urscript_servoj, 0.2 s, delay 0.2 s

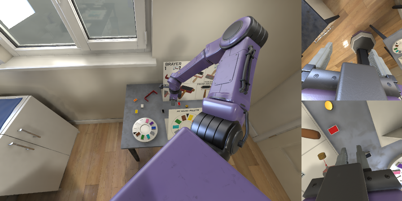R joints 149 53 -20 113 98 41 -28, 340 -476 81, -8 -5 -100, -57 82 1, 25. L joints 170 -4 -13 99 31 -85 10, 468 310 437, 0 0 -100, 0 -100 0, 94. Torso joints 790. Base. Head -42 54. Camera 105 -49 737, 44 -39 -81, -67 -74 0
servoj([2.5961, 0.9261, -0.3514, 1.9799, 1.7153, 0.7132, -0.4930]) # right
rq_move(187) # right
servoj([2.9588, -0.0686, -0.2284, 1.7360, 0.5411, -1.4770, 0.1770]) # left
rq_move(0) # left
set_torso([0.790])
set_base([0.000, 0.000, 0.0000])
set_head([-0.7314, 0.9424])

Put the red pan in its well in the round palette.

servoj([2.6971, 1.1205, -0.5196, 1.8244, 1.7506, 0.6453, -0.9806]) # right
servoj([2.9582, -0.0688, -0.2287, 1.7356, 0.5405, -1.4762, 0.1767]) # left
set_base([0.000, 0.000, 0.0003])
set_head([-0.7303, 0.9424])
